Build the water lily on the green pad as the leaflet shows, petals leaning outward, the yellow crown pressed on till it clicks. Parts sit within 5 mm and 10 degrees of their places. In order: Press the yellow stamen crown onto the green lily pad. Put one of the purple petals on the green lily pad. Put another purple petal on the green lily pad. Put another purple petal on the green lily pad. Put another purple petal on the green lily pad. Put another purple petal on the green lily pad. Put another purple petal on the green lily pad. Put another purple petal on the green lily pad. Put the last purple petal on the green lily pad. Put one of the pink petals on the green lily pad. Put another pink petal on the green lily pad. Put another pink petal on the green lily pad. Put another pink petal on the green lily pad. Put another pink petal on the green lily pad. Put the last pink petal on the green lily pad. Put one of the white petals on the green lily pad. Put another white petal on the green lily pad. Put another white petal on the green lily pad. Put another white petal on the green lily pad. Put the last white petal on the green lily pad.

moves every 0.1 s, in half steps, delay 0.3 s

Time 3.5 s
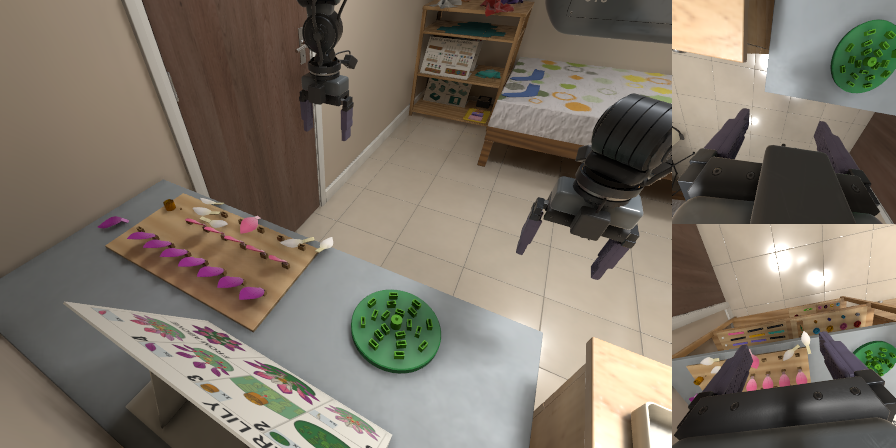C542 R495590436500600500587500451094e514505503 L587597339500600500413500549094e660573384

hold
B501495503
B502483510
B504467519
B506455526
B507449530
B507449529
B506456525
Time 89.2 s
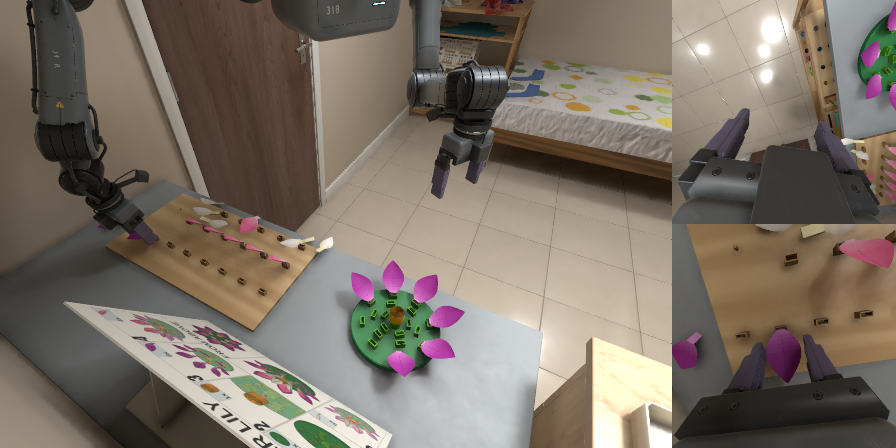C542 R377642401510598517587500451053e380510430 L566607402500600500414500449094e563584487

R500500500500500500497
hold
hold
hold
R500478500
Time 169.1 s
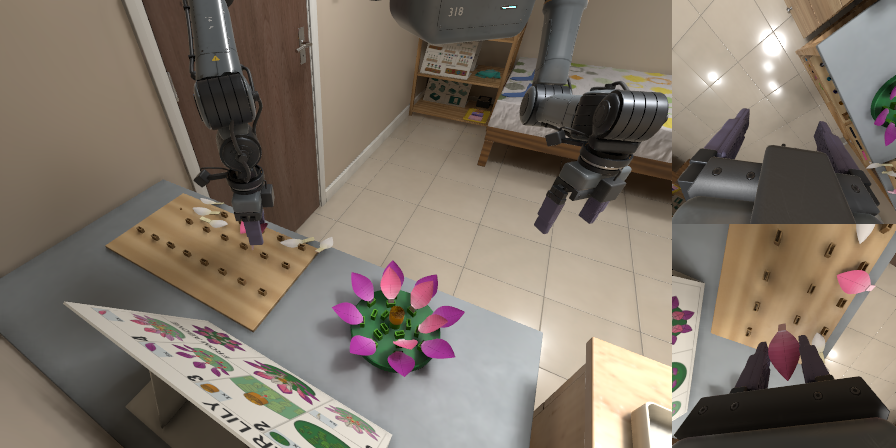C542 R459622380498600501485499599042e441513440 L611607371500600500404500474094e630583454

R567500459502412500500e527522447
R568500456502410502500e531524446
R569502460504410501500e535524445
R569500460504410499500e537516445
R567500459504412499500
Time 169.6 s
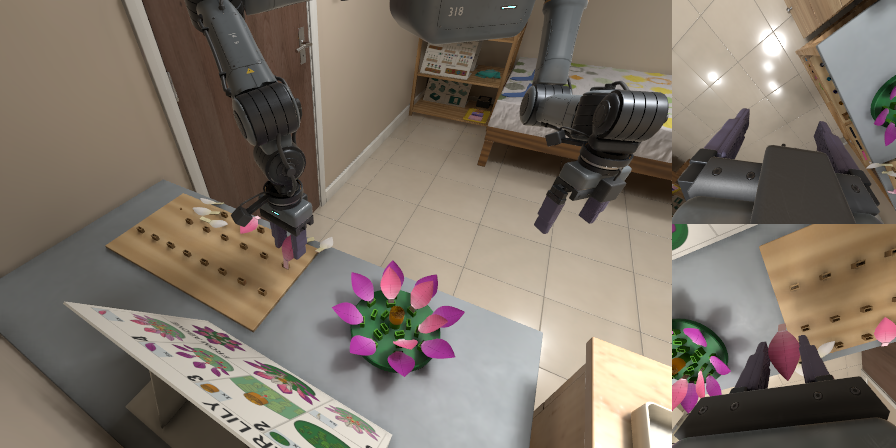C542 R478622369497600501416497553042e447520427 L611607371500600500404500474094e630583454

R567500459504412499500
R569500460504410499500
R569500460504410499500
R565500461504414499500
R561502462504420499500
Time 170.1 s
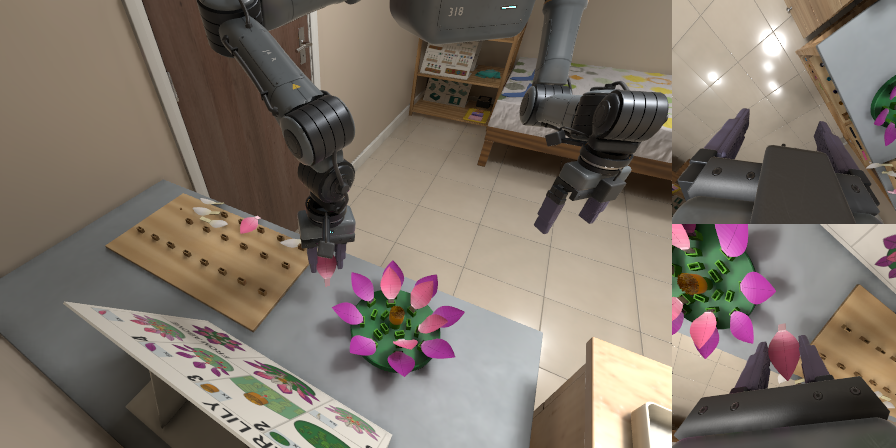C542 R497623358496600502404497471042e458525412 L611607371500600500404500474094e630583454

R551512470504434499500
R540522477502450500500
R522530487502470500500
R509534494500486498500
R502526500
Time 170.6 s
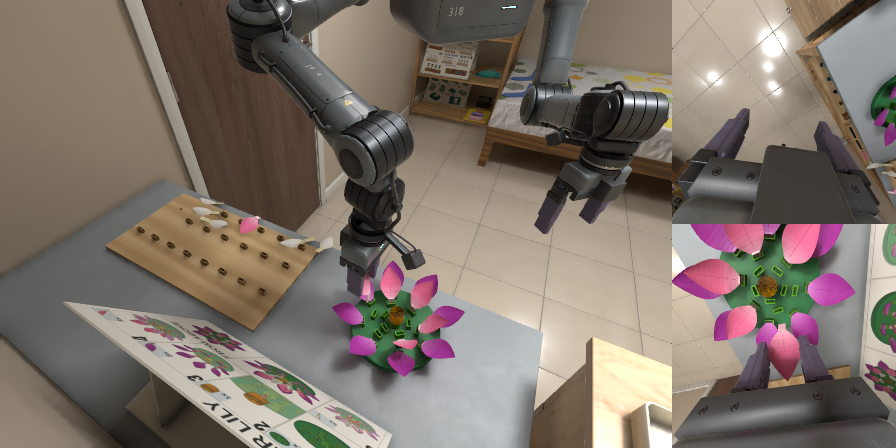C542 R513624348495600502448500415042e472528399 L611607371500600500404500474094e630583454

R500514500500498500500
R500506500
hold
hold
hold
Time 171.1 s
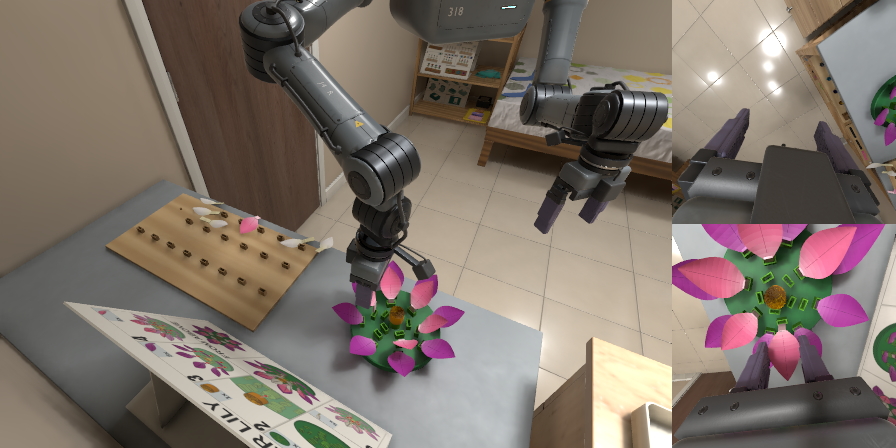C542 R515631347495600502458500409042e476531397 L611607371500600500404500474094e630583454

hold
R500508500500502498500
R500514500
R500516500
R502516498
R500516500
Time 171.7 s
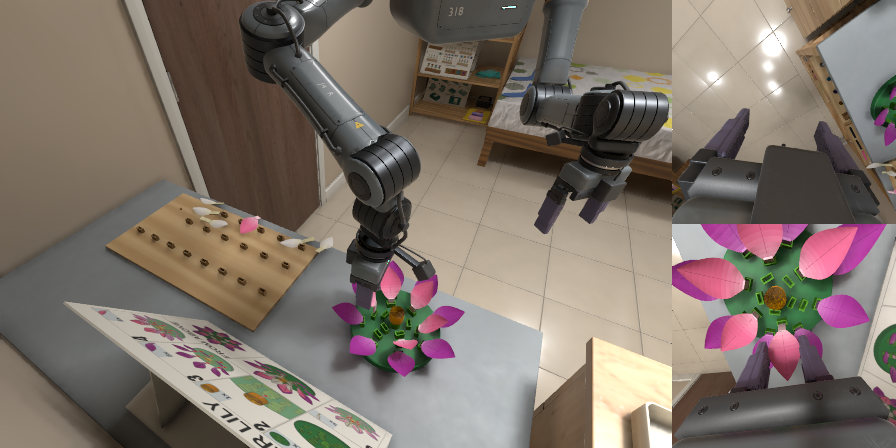C542 R515631347496600502457500410042e476532397 L611607371500600500404500474094e630583454

R498516500
hold
hold
R502500500
hold
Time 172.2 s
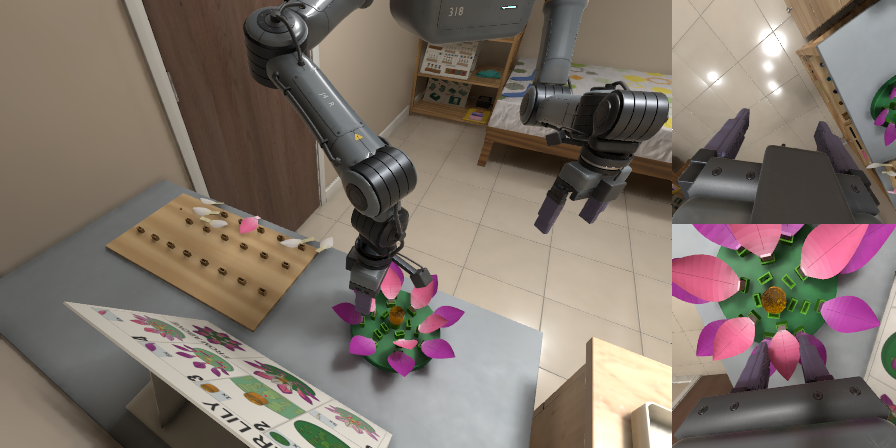C542 R515636347496600502457500410042e478534397 L611607371500600500404500474094e630583454

R500500500500500498510
hold
hold
hold
hold
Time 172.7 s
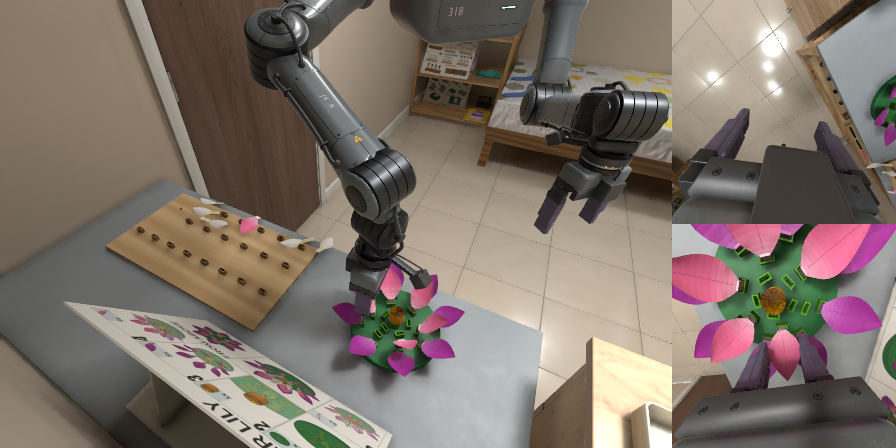C542 R515636347497600502457501410042e477534397 L611607371500600500404500474094e630583454

R500500500
hold
hold
hold
hold
R500478500
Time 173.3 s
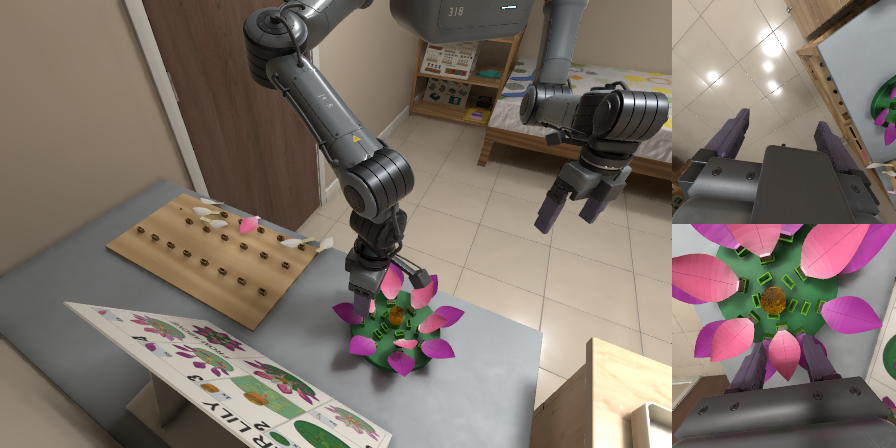C542 R515636347497600502457501410052e477534397 L611607371500600500404500474094e630583454

R498456502500502502497
R482444520501514504500
R463448547504528507500
R442468572503542512500e446466534
R430490589501552514500e442468544
R425498597501556514497
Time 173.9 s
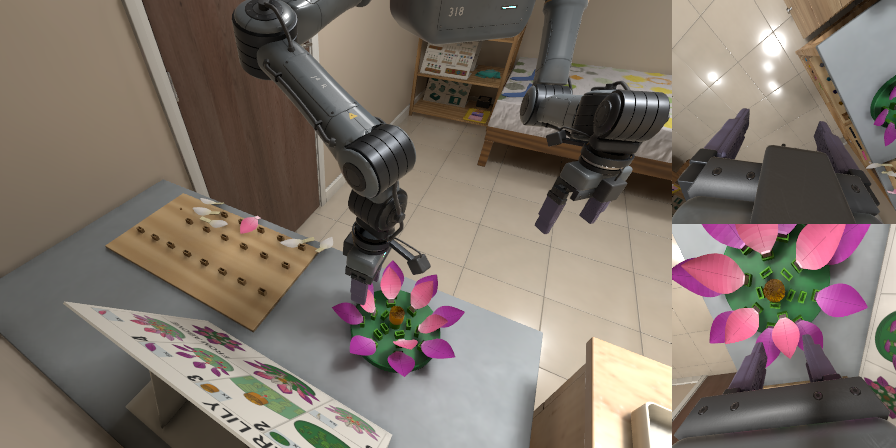C542 R513627350495600502450500413052e474530399 L611607371500600500404500474094e630583454

R425500597502556516500
R423500597498556517497
R425500597496556517500
R423500597496556519497
R425500595494556520500
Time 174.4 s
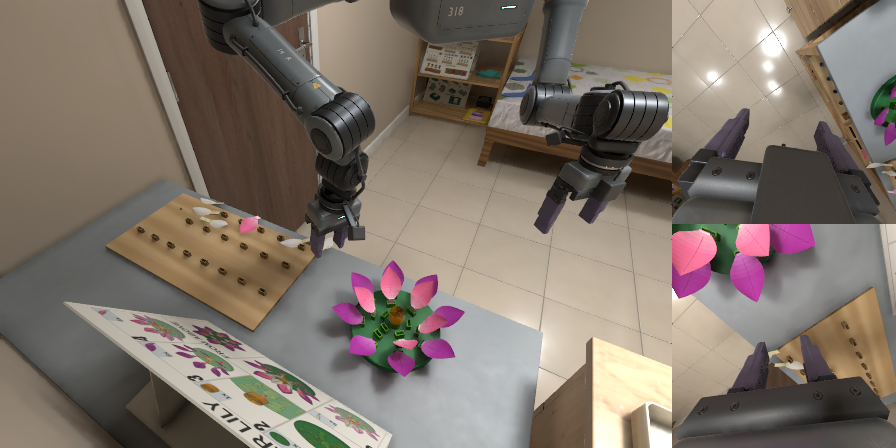C542 R493624375484598508415491448042e458524411 L611607371500600500404500474094e630583454

R425500595492554520497
R423500597492554520500
R423498597490554521497
R425502595488552521500
R428520584490544519497
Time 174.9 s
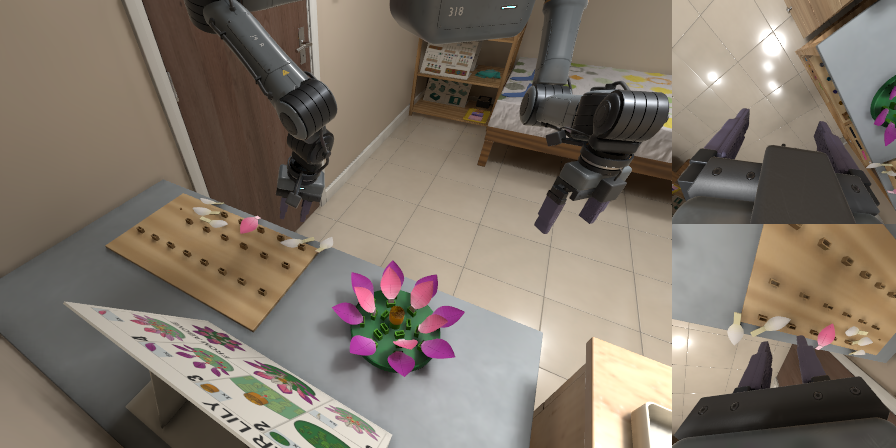C542 R472624401472595513404472498037e446519429 L611607371500600500404500474094e630583454

R436542570491534514500
R451558546495518507497
R464562524498506502500
R477552509500500500497
R485538505
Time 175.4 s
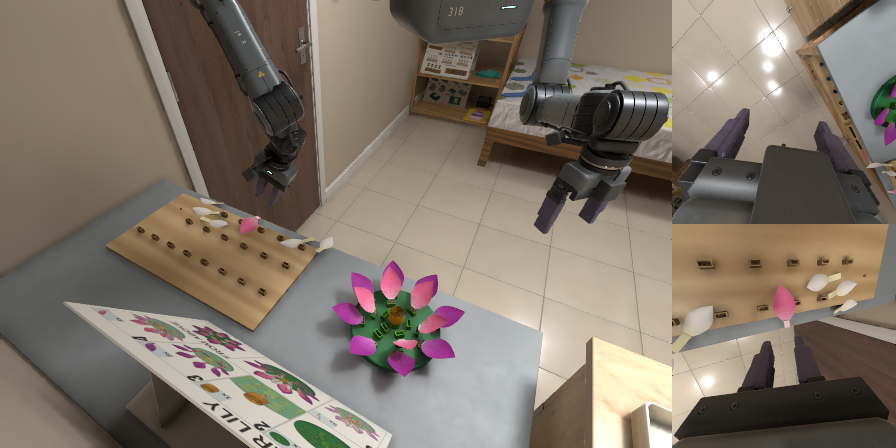C542 R452630424463591518417459539027e440513444 L611607371500600500404500474094e630583454

R493522504500500500497
R497512503
hold
R498502500
hold
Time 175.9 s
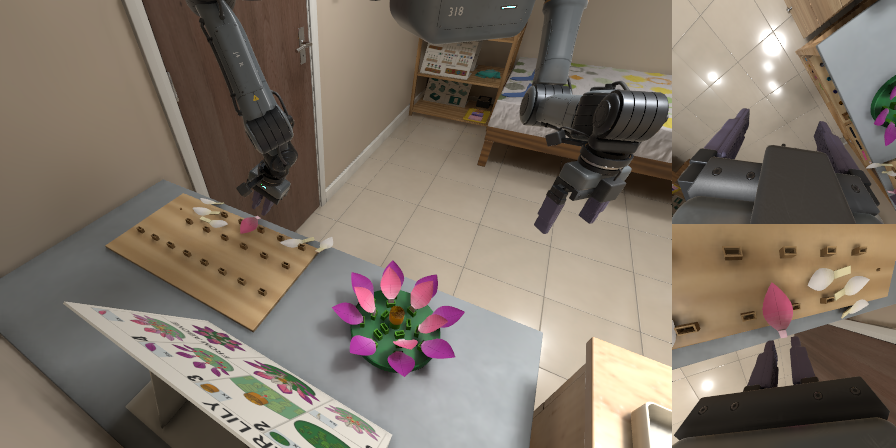C542 R447641426463591518418459540022e441516441 L611607371500600500404500474094e630583454

hold
hold
R496512501
R491524504498500498500
R489526505
R491522504
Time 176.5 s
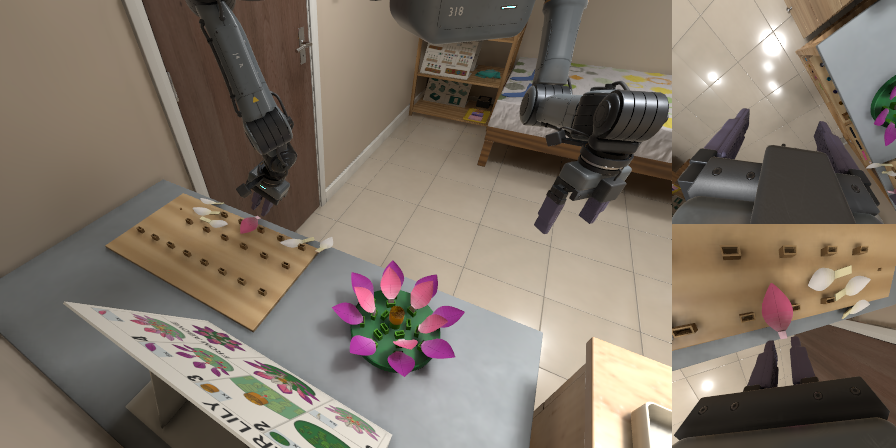C542 R447642426463591518418459540022e441517441 L611607371500600500404500474094e630583454

R493520504
R495518503
R497510503
hold
hold
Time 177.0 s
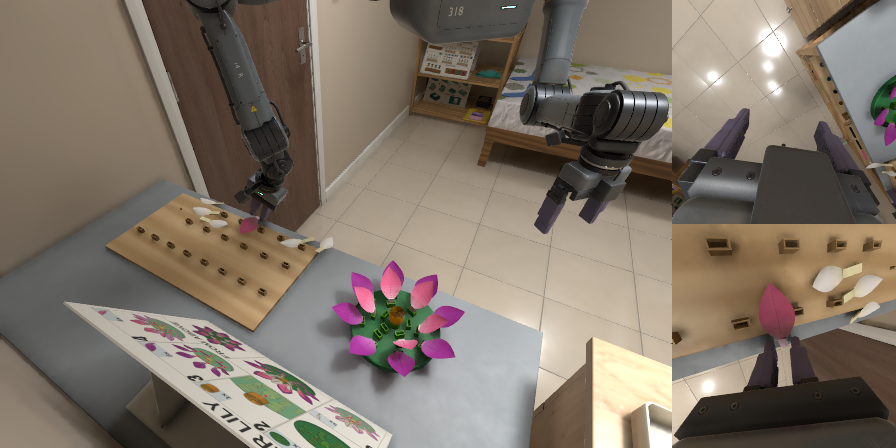C542 R444648427463591517418460540022e442519439 L611607371500600500404500474094e630583454

R500500500500498500497
hold
hold
hold
hold
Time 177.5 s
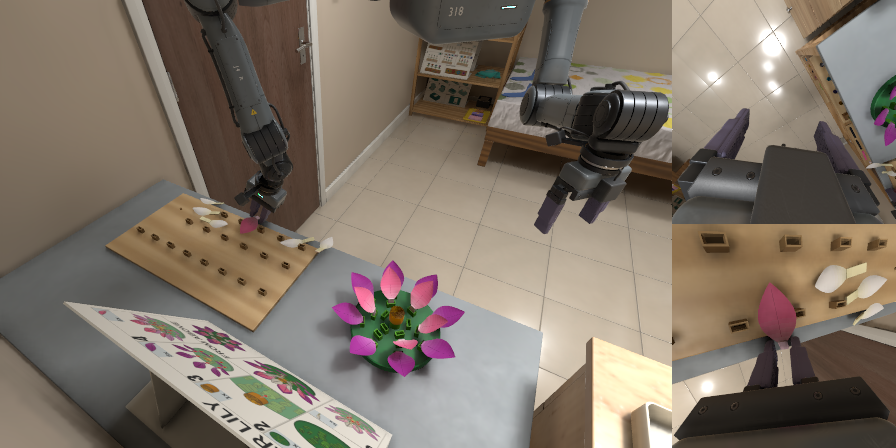C542 R444649427463591517417460539022e442519439 L611607371500600500404500474094e630583454

R500500500500502500497
hold
R500500500500500500497
hold
R500500500500500500497
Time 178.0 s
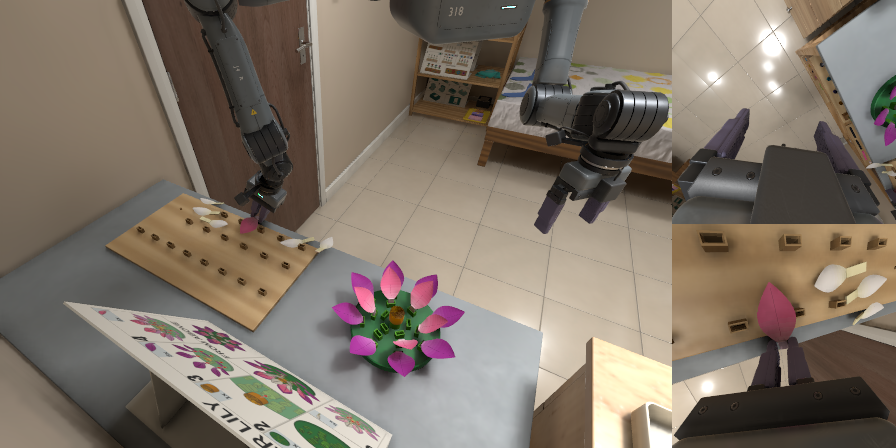C542 R444649427463591517418460540015e442520439 L611607371500600500404500474094e630583454

hold
hold
R500500500500500500496
R500500500500500500508
hold
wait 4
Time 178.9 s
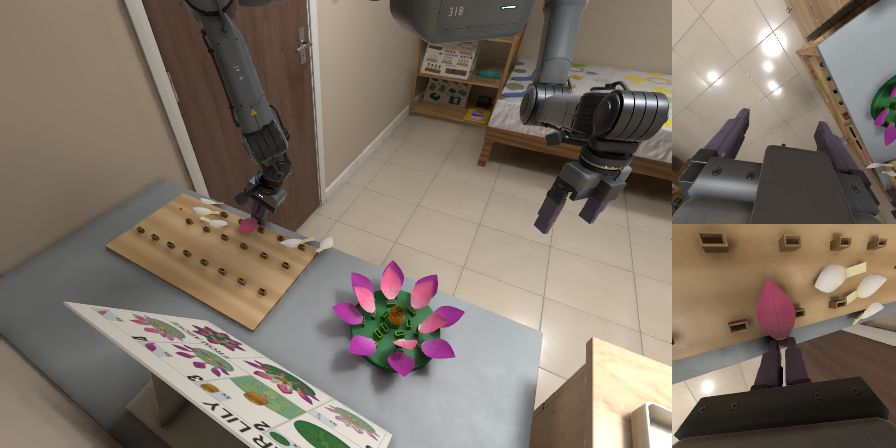C542 R444649427463591517418460540011e442520439 L611607371500600500404500474094e630583454

hold
R501480494498504498500
R500462482493510497500
R498462455485526495500
R498470427475542491500
R500482406469556488500
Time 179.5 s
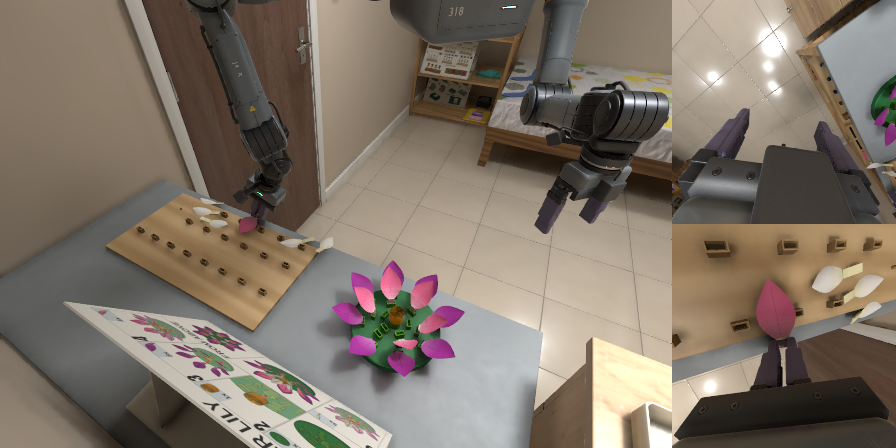C542 R444646426464592517418461542012e441518440 L611607371500600500404500474094e630583454

R499492394466564485500
R498496390467568483500
R500496387469570480500
R500498387472568477500
R500498389476568475500
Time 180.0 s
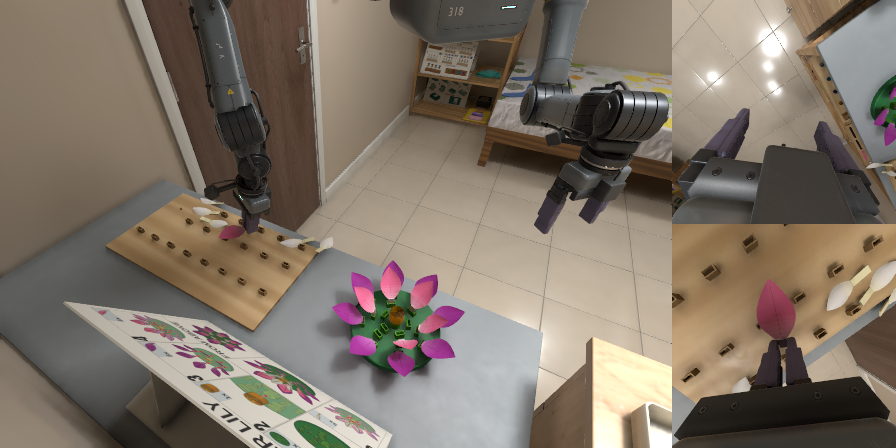C542 R444641403480598505447485583012e440514443 L611607371500600500404500474094e630583454

R500498391480568474500
R500498398484566473500
R498498410488556474500
R498502427491546477500e517516466
R499508449495534485500
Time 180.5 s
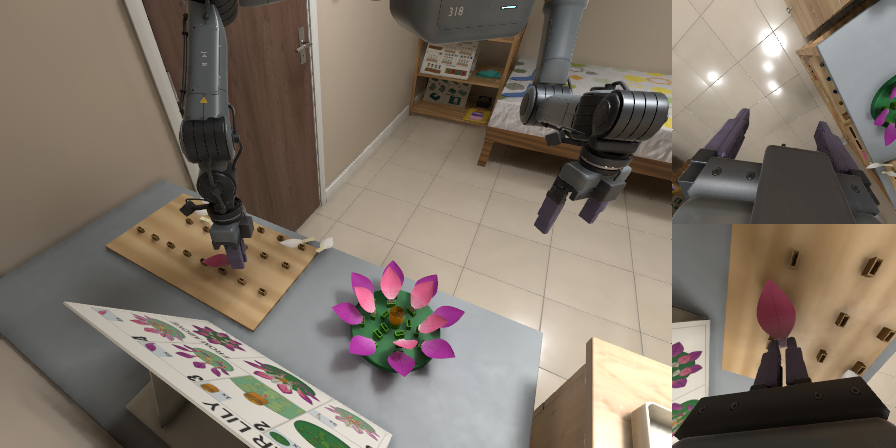C542 R444640373502599489509510599012e443518436 L611607371500600500404500474094e630583454

R500510465496520491500
R499512486497510497500
R501510496
R500506500500500500500
R500504500
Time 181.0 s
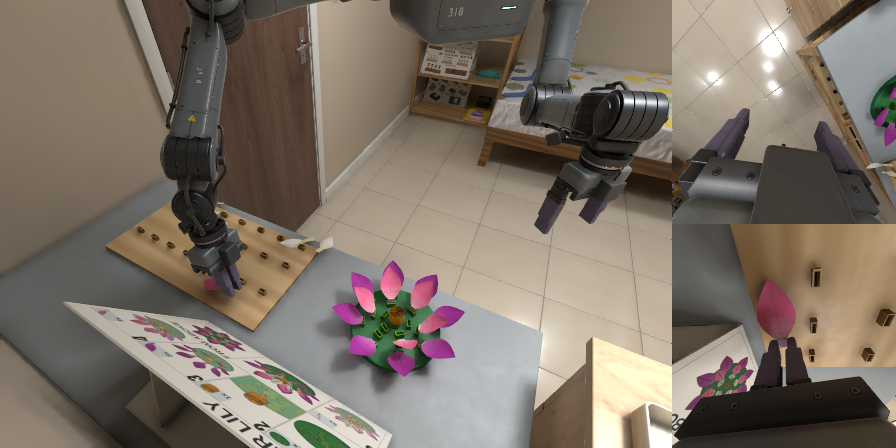C542 R444642357513597481543512589012e447524427 L611607371500600500404500474094e630583454

hold
hold
hold
R498508502
R498516502
R500518500
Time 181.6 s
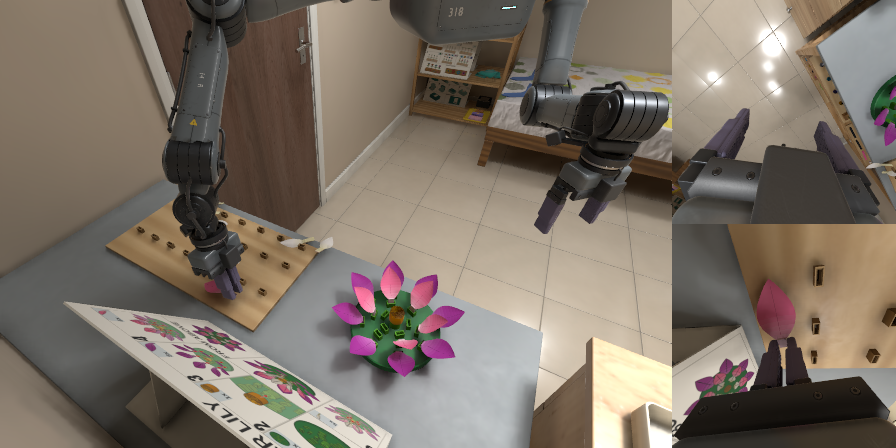C542 R444643357513597480544512589012e448525426 L611607371500600500404500474094e630583454

R500516500
R500510500
R498504500500502500500
hold
hold
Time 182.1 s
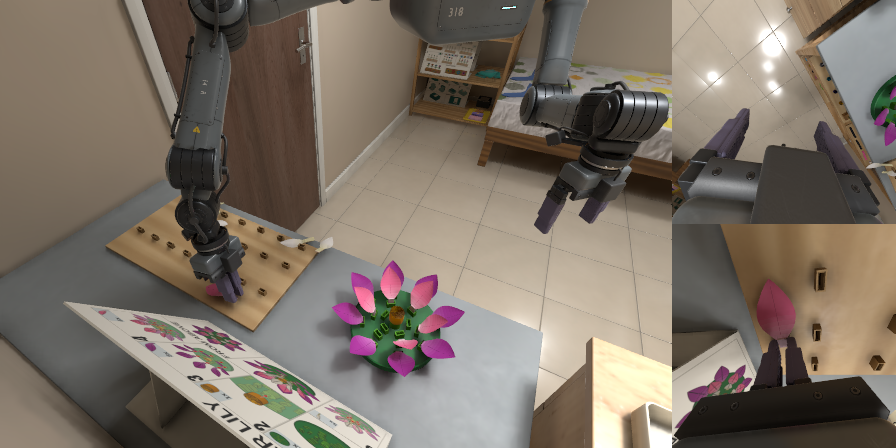C542 R444647357513597481544512589012e449527425 L611607371500600500404500474094e630583454

R500500500500500500512
hold
hold
hold
hold
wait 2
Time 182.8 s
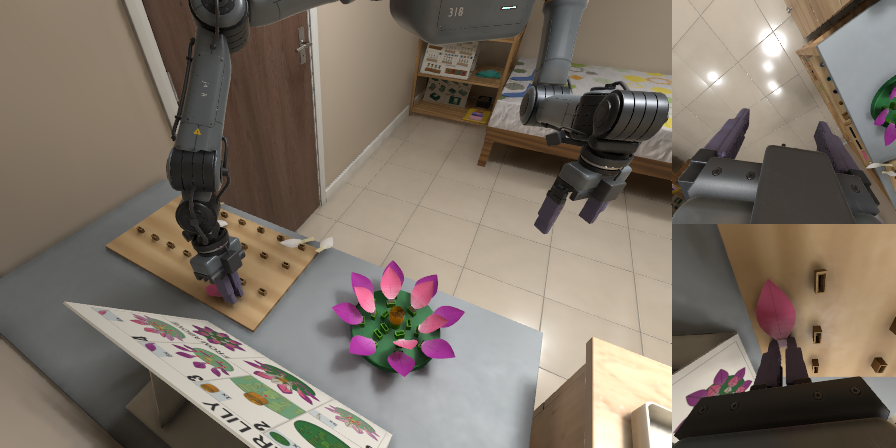C542 R444647358513597481544512589013e449527425 L611607371500600500404500474094e630583454

hold
hold
hold
R498480502
R495462507
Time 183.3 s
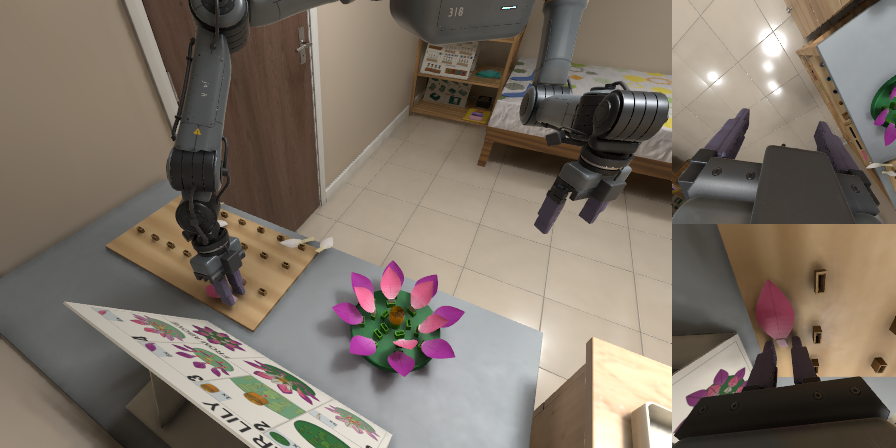C542 R444647358513597481544512589024e449527425 L611607371500600500404500474094e630583454

R492460508
R495468507
R499478504
R500488502
R500494502
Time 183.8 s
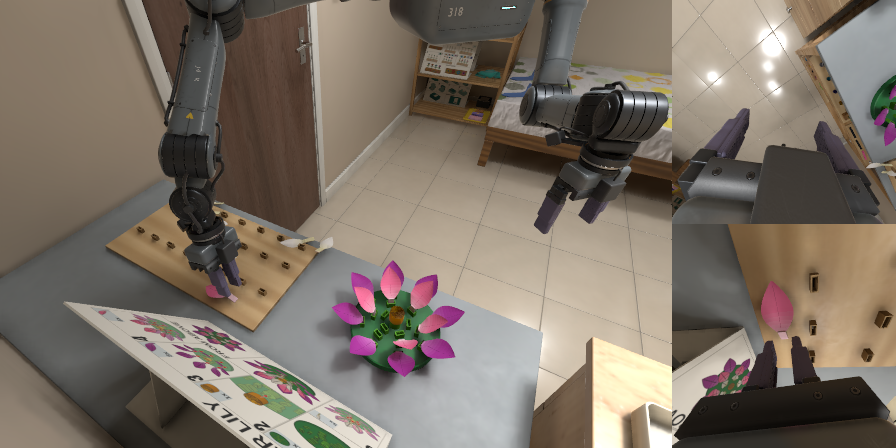C542 R443640359513597480544512589024e446523428 L610607371500600500404500474094e630583454

R500496500
hold
hold
hold
R497500503498484500532
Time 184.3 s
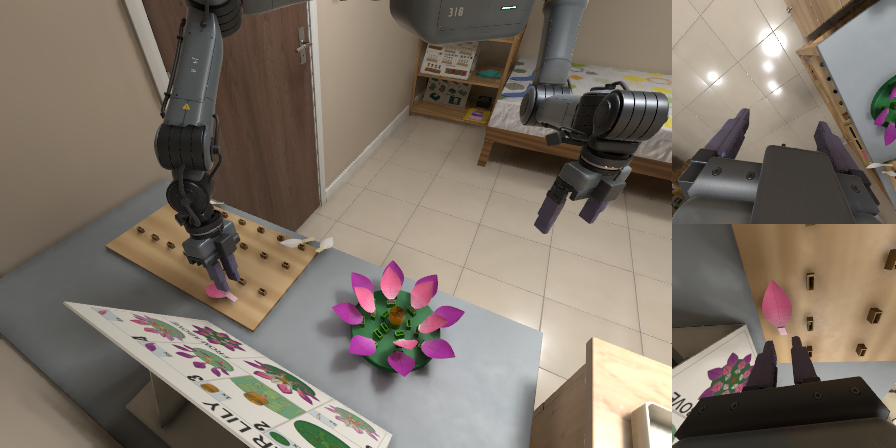C542 R443637359513597480544512589024e445521430 L611607371500600500404500474094e630583454

R495500503494468501500
R491500504489452505500
R487500507483436506500
R485500507479426507500
R487502507477422509500
R487502505475422510500
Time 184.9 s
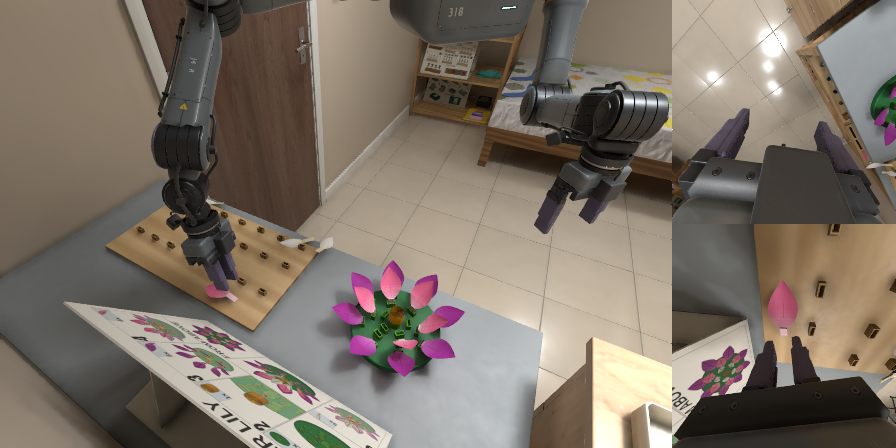C542 R442637360516597479523517596024e445521431 L611607371500600500404500474094e630583454

R485500505474422510500
R485498507472422512500
R487498507470422513500
R487500507470424513500
R487500507469424515500
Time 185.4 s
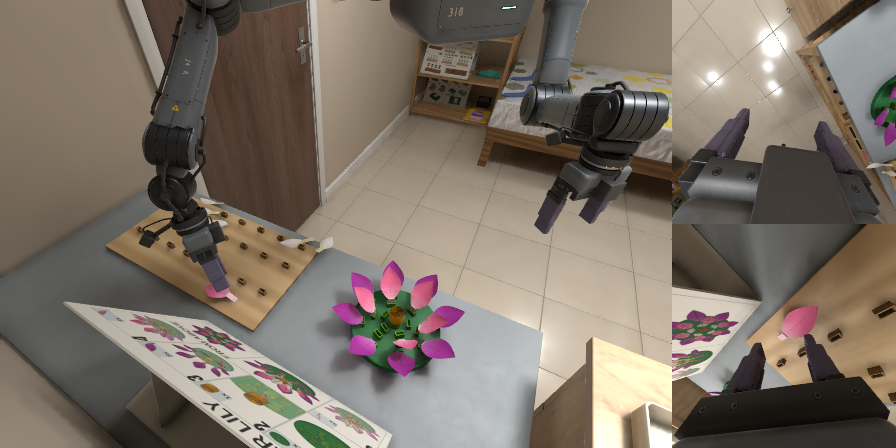C542 R438637362526593473453536580056e444521433 L611607371500600500404500474094e630583454

R485500505465424516500
R485500507465426516500
R487500507463428516500
R487500507461430517500
R485500507461430519500
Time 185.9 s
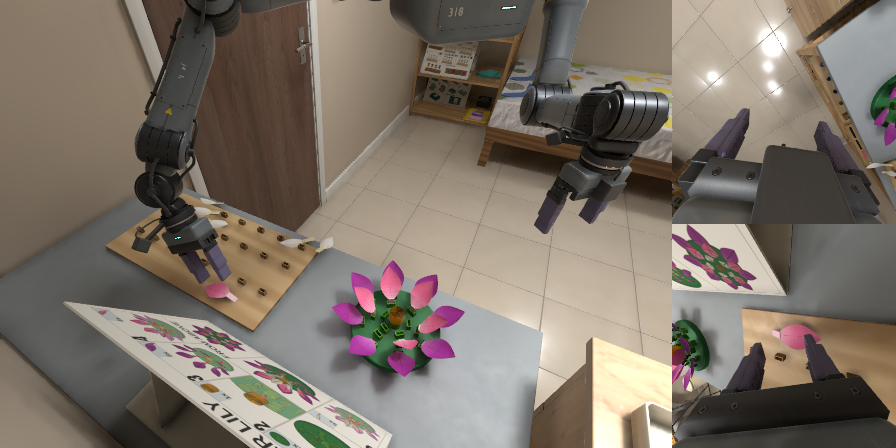C542 R434637363535588468410541515056e444522434 L611607371500600500404500474094e630583454

R487500505461434519500
R491502504465444516500e510526488
R495504503470454513500
R500504498477468509500
R502510498485480505500
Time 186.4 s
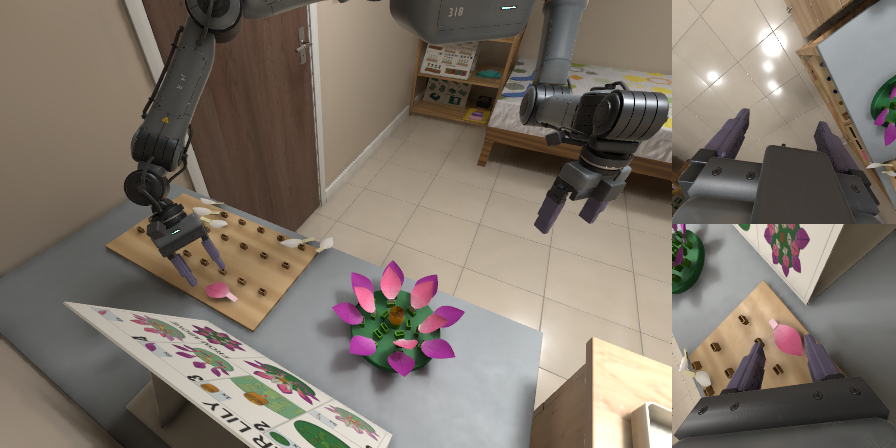C542 R430637365544582464420518443056e445526433 L611607371500600500404500474094e630583454

R503510497492490502500
R505508497
R503504495500500500500
hold
hold
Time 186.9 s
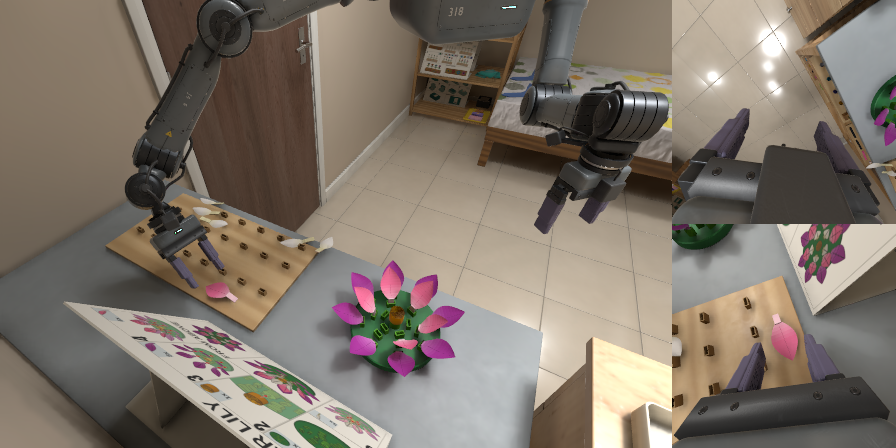C542 R430639365548579462438500421056e447534431 L611607371500600500404500474094e630583454

hold
R507512494
R516522488
R518524488
R512518489
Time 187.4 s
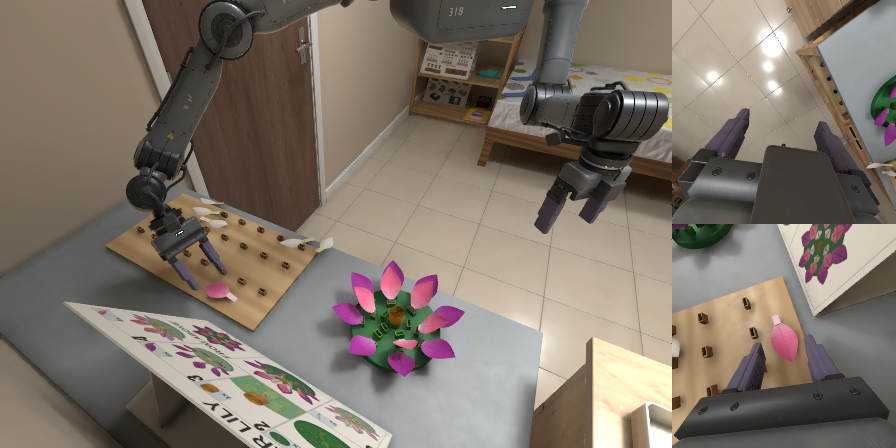C542 R430640365548579462438500421056e448534431 L611607371500600500404500474094e630583454

R508518492
R508516492
R507510494
hold
hold
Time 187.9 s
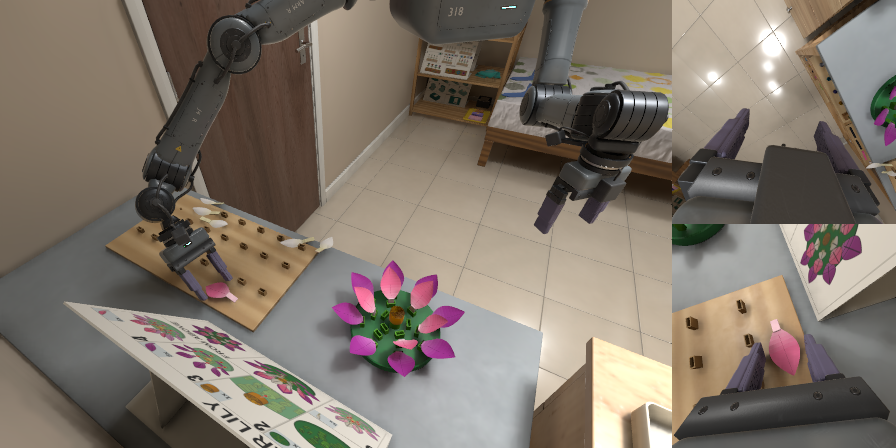C542 R434646362548579462438500421056e451540429 L611607371500600500404500474094e630583454

R500500500502500500497
R500500500502500500496
R500500500500500500500
hold
R500500502500500500497
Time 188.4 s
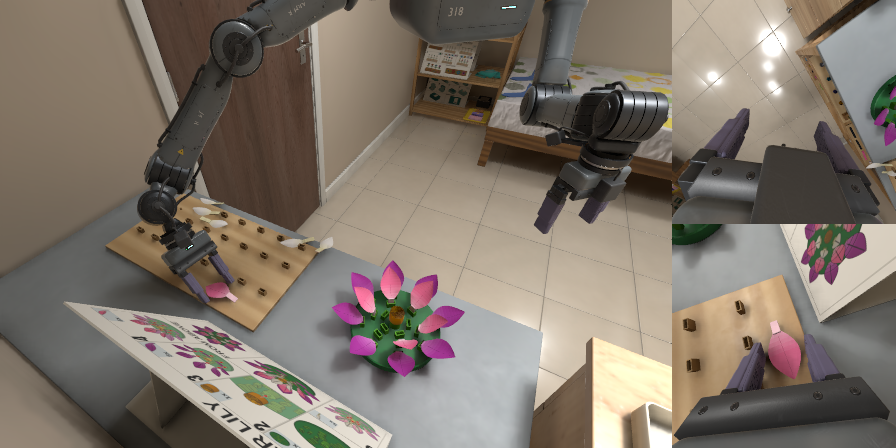C542 R435647361549579462438501421056e452542429 L611607371500600500404500474094e630583454

hold
R500500500500500500497
hold
R500500500500500500497
hold
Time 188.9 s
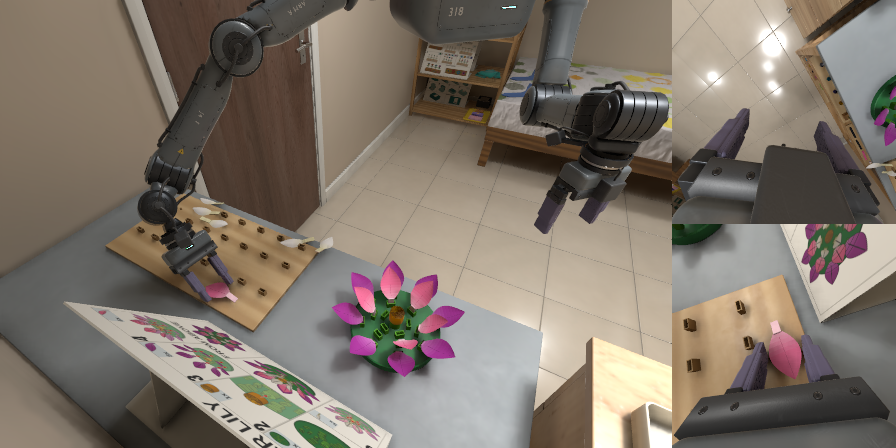C542 R435647361548579462438501421046e452541429 L611607371500600500404500474094e630583454

R500500500500500500497
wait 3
R500478498
R500452498
R497432497
R500424498e465412536
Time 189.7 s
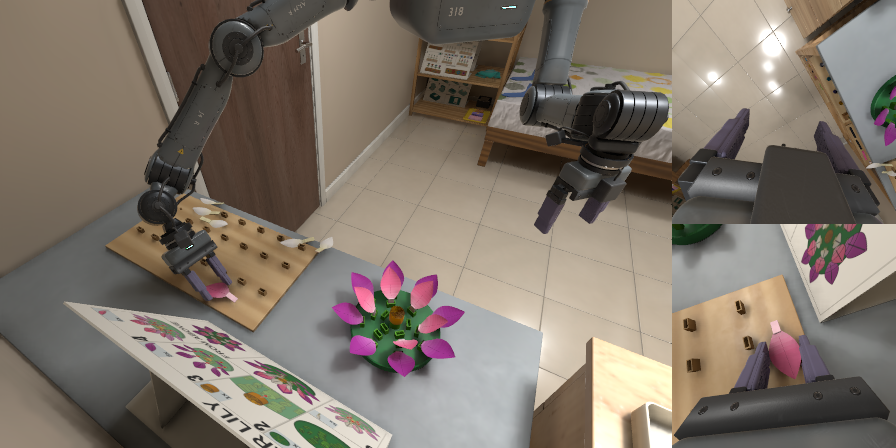C542 R435647361548579462438500421042e452541429 L611607371500600500404500474094e630583454

R512424497499498504500
R531428493496492511500
R544434486495488515500
R563450478493482524500
R587470466490474537500
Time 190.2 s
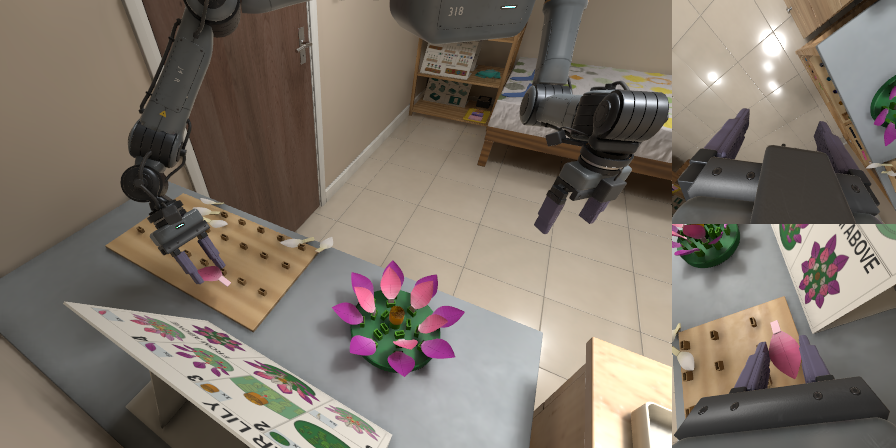C542 R435629361547579461438499422042e443521435 L611607371500600500404500474094e630583454

R604486461489470543500
R608496460490470545500
R608502460492468545500
R606502460495468544500
R606500460497468544500
